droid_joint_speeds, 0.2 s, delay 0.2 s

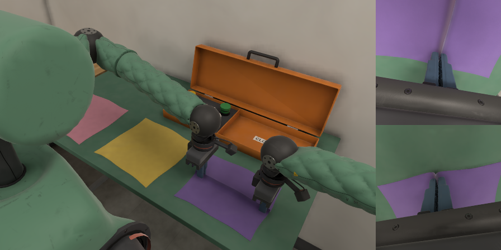R joints 104 60 -115 138 -95 76 -13, 520 -231 19, 0 0 -100, -100 0 0, 2. L joints 91 30 -99 129 85 -83 9, 524 -19 19, 0 0 -100, -100 0 0, 3. Torso joints 527. Camera -16 -333 714, 64 44 -63, 57 -82 1

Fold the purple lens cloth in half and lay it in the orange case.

[0.21, 0.02, 0.06, 0.02, 0.25, 0.09, -0.05, 1.00, 0.12, 0.02, 0.13, 0.01, 0.22, -0.07, -0.03, 0.97, -0.021]
